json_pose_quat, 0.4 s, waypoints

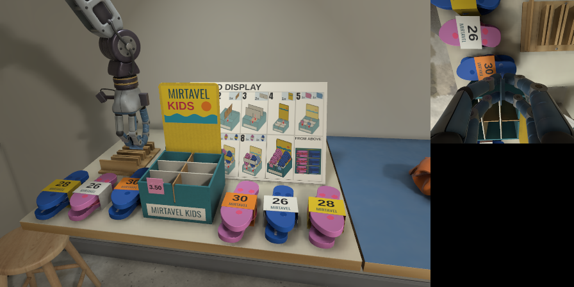R 721 103 156, 1 1 -100, 70 72 2, 1, tips 18 -8 145, 18 9 145, -18 9 146, -18 -8 145. Base. Camera 514 -662 475, 47 78 -41, 85 -53 -4
{"arm": {"position": [0.721, 0.103, 0.156], "rotation": [0.002, 0.376, 0.926, 0.007], "gripper": 0.001, "thumb": [0.018, -0.008, 0.145], "index": [0.018, 0.009, 0.145], "middle": [-0.018, 0.009, 0.146], "ring": [-0.018, -0.008, 0.145]}, "base": [0.000, 0.000, 0.000]}

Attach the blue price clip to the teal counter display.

{"arm": {"position": [0.745, -0.057, 0.149], "rotation": [0.003, 0.376, 0.927, 0.003], "gripper": 0.000, "thumb": [0.018, 0.019, 0.128], "index": [0.018, -0.028, 0.119], "middle": [-0.018, -0.029, 0.118], "ring": [-0.018, 0.030, 0.118]}}
